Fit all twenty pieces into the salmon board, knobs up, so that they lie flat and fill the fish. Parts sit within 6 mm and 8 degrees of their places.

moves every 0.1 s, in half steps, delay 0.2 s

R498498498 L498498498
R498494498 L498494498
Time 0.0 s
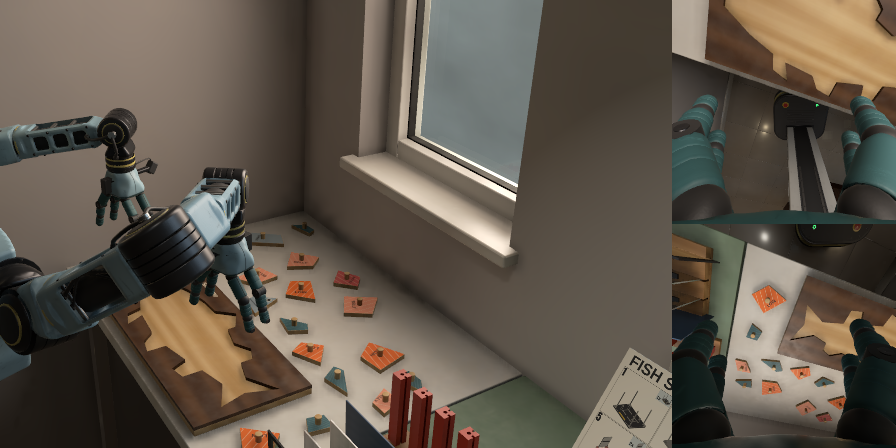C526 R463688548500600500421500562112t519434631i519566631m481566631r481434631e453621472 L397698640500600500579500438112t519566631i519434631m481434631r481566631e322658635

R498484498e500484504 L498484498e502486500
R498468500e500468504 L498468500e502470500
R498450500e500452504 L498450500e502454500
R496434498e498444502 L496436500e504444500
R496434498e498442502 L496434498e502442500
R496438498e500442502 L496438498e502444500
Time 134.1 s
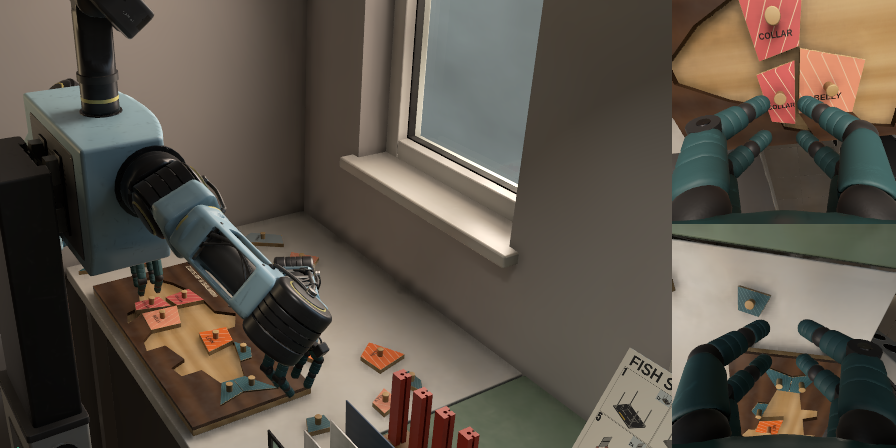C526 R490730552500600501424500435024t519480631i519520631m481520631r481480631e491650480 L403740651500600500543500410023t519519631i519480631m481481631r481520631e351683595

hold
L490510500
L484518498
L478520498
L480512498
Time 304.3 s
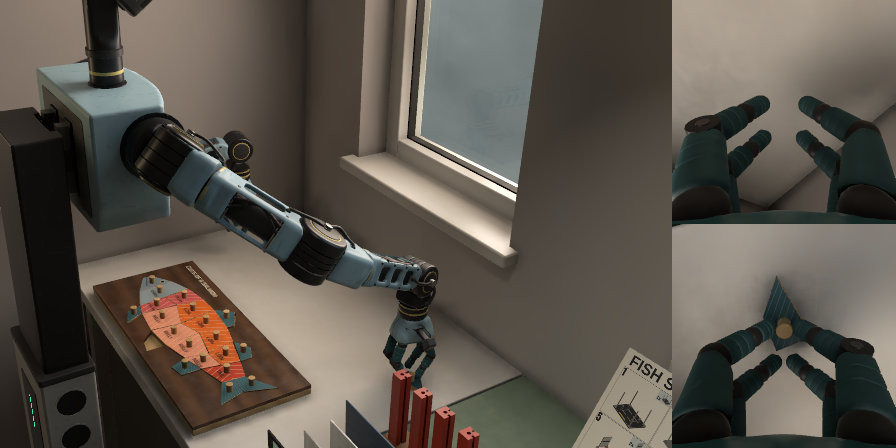C526 R547755599500600500407500463013t519486631i519515631m481509631r481491631e497663554 L447742732501600500408500539024t519520631i519480631m481480631r481520631e377687699

Rt500503499i500496499m500496498r500502499
Rt500506498i500491497m500492496r500507496
Rt500505500i500495500m500498499r500503499
Rt500501499i500498499m500496498r500504498
Rt500504498i500493497m500491496r500509496
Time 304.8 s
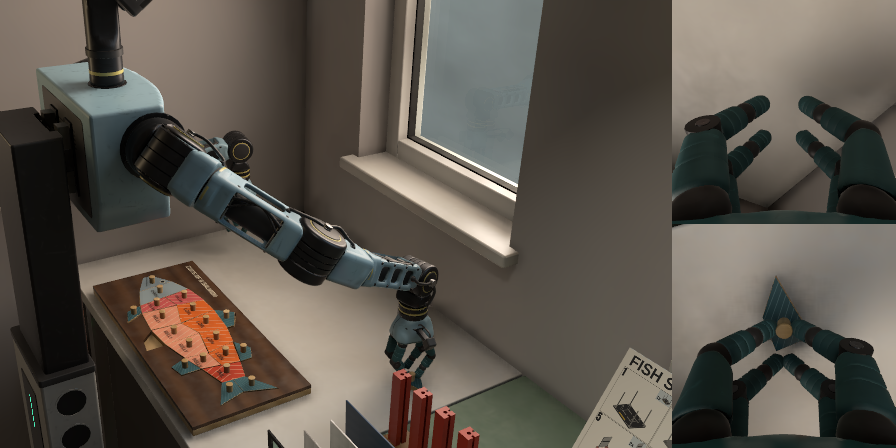C526 R547755599500600500407500463009t519488631i519513631m481506631r481493631e497663554 L447742732501600500408500539024t519520631i519480631m481480631r481520631e377687699

Rt500507496i500487494m500486493r500514493
R498494498m500486493
R496472500r500513494
R494448500500502500500t500506498
R482434502500512500500
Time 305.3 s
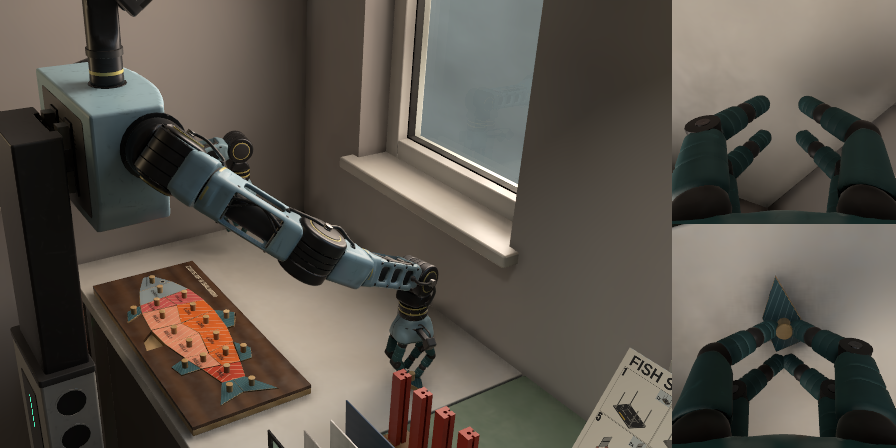C526 R547754598500600500407500463008t519488630i519512630m481505631r481494631e497663553 L447742732501600500408500539024t519520631i519480631m481480631r481520631e377687699

R468436504500522500500e505468458
R448450509500540500500
R428466515500554500500
R408480519500572502500
R394492519500582502500
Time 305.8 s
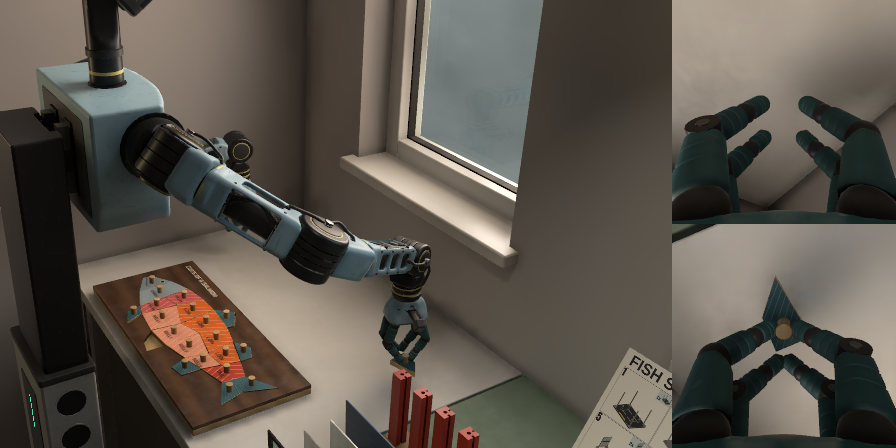C526 R541743600501600500402501479008t519488630i519512630m481505631r481494631e497657544 L447742732501600500408500539024t519520631i519480631m481480631r481520631e377687699

R384498519500590502500
R380500519500594502500
R378500517500596502500
R376500517500596502500
R376500515502594502500
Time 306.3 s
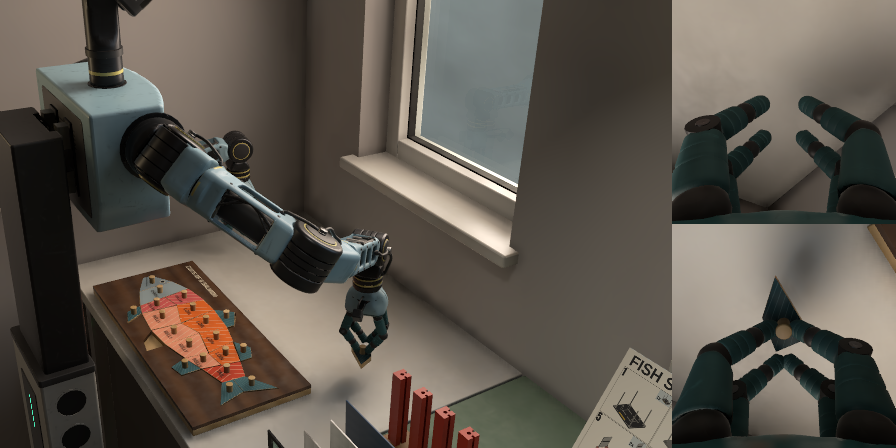C526 R520742604501600500407501537008t519488630i519512630m481505631r481494631e494658537 L447742732501600500408500539024t519520631i519480631m481480631r481520631e377687699

R376500513502594502500
R374498512502594500500
R374498510500594500500e482524494
R372498508500594502500e482526498
R370500508500594502500
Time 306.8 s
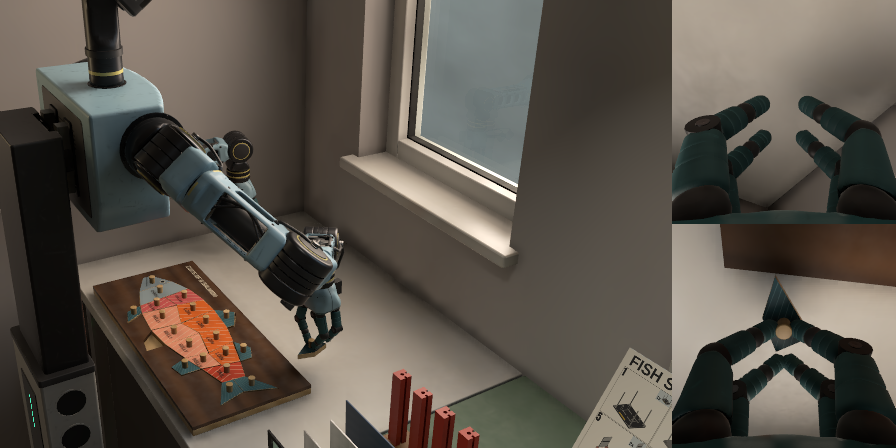C526 R496742606501600500448501585008t519488630i519512630m481505631r481494631e490662534 L447742732501600500408500539024t519520631i519480631m481480631r481520631e377687699

R368500508500596502500
R366500508500596500500
R364498510502596500500
R364498508502594500500
R362498508502594500500
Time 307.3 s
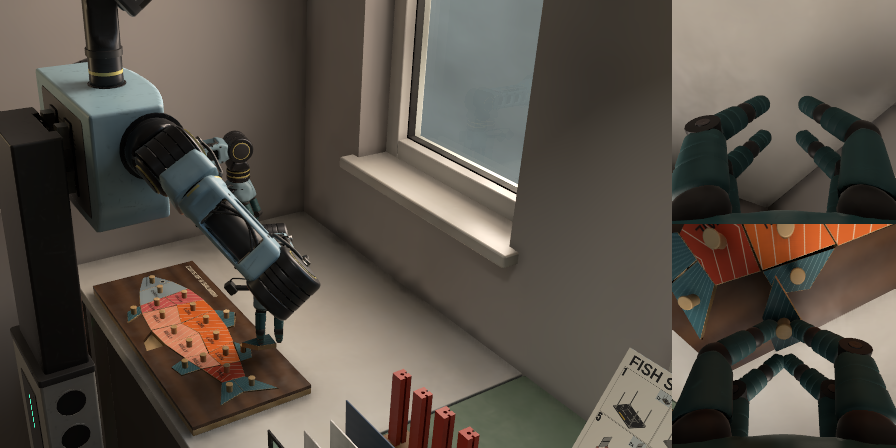C526 R470742608500600499509500600008t519488630i519512630m481505631r481494631e485670535 L447742732501600500408500539024t519520631i519480631m481480631r481520631e377687699

R360500508500594502500
R358500510500594502500
R356498512500594502500
R354498512500594500500
R354498512500594500500
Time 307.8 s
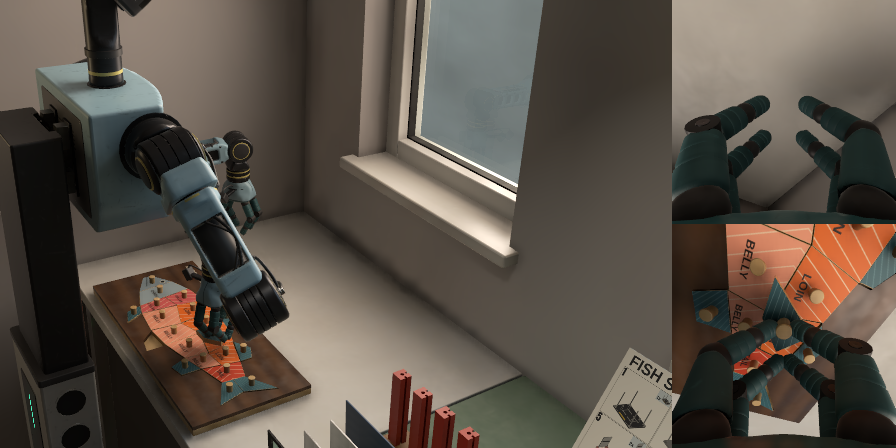C526 R443742609500600500567500574008t519488630i519512630m481505631r481494631e471684538 L446742732501600500408500539024t519520631i519480631m481480631r481520631e377687699

R366498512500586500500e390548525
R382498511500576500500e400536523
R408500509502558500500
R430504507502544500500
R456520505502528500500
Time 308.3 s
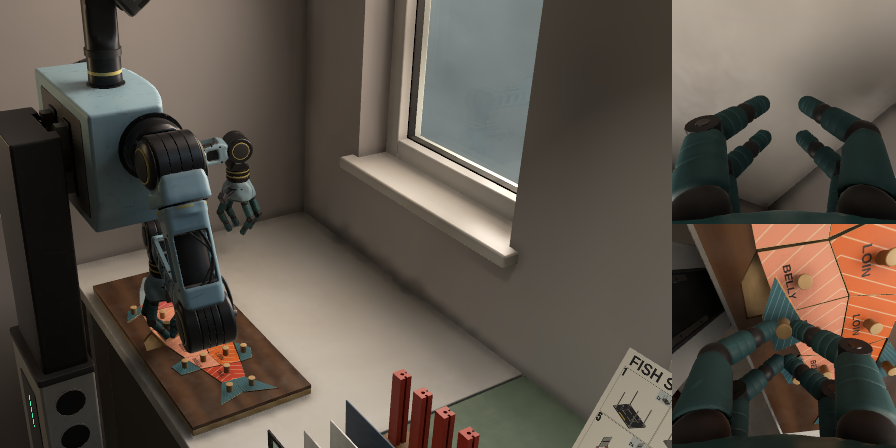C526 R418742612500600499596501527008t519488630i519512630m481505631r481494631e450693543 L446742732501600500408501539024t519520631i519480631m481480631r481520631e377687699

R474532502500516500500
R486532498500508500500
R494520498
hold
hold
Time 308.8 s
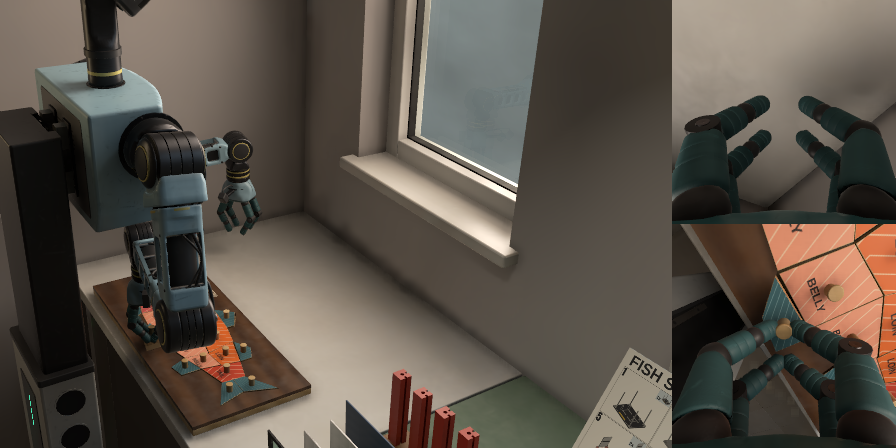C526 R412747613500600500599500514008t519488630i519512630m481505631r481494631e444694543 L446742732501600500408501539024t519520631i519480631m481480631r481520631e377687699

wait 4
R500500498
hold
hold
R500502498500502500500
R500502498500504500500
R500506498
R500510498500504498500
R500518498
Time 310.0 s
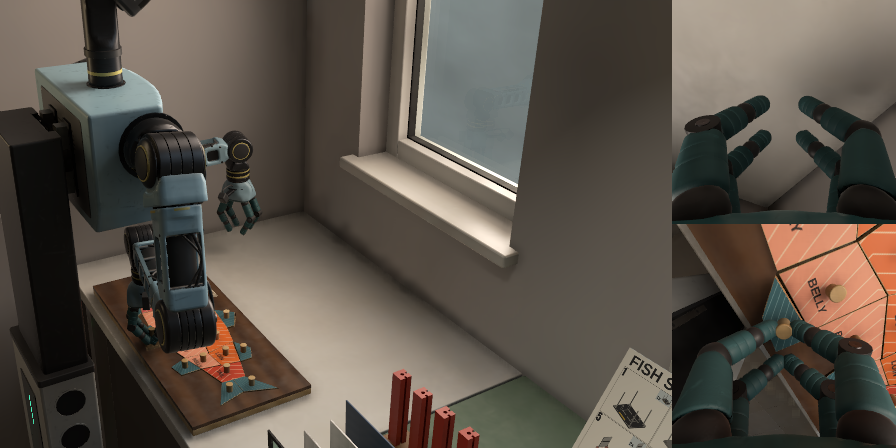C526 R412747613500600500599500513008t519488630i519512630m481505631r481494631e444694543 L446742732501600500408501539024t519520631i519480631m481480631r481520631e377687699

R500522498
R498520498
R498516498
Ri500491497
R498512496500500502500
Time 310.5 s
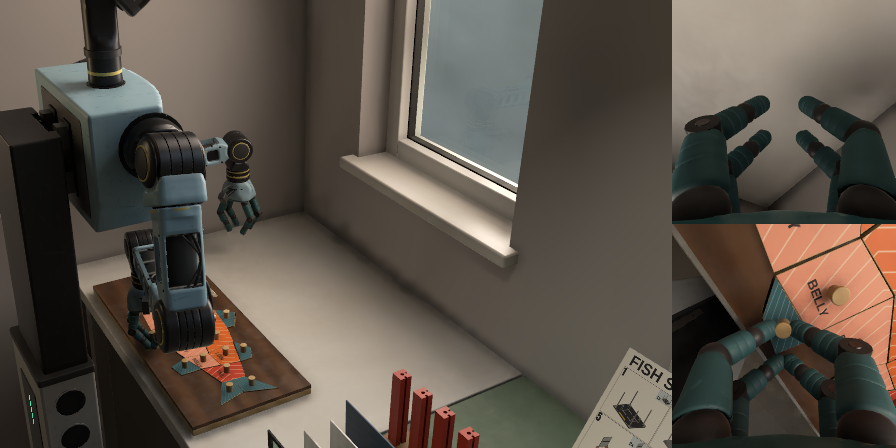C526 R413750613501600500599499512007t519488630i519511630m481505631r481494631e444694543 L446742732501600500408501539024t519520631i519480631m481480631r481520631e377687699

hold
hold
hold
R498502496
R498492496
R498484498
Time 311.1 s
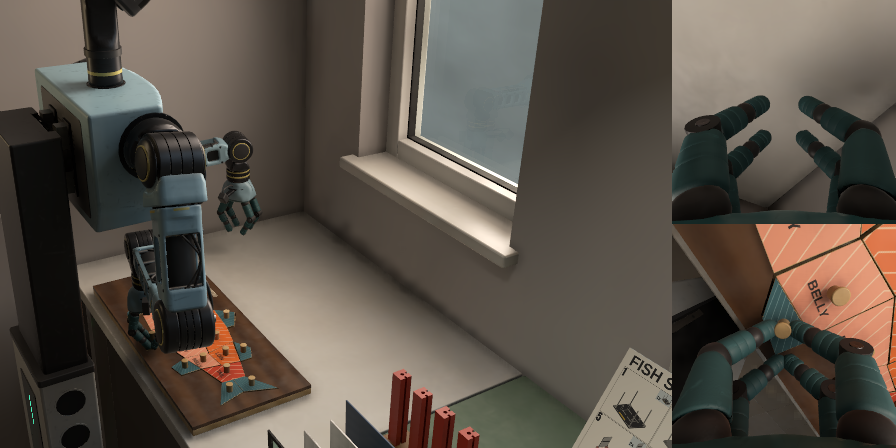C526 R413750613500600500599500512007t519488630i519511629m481505631r481494631e444694543 L446742732501600500408501539024t519520631i519480631m481480631r481520631e377687699

R498478498i500490496
R500480498
hold
hold
hold
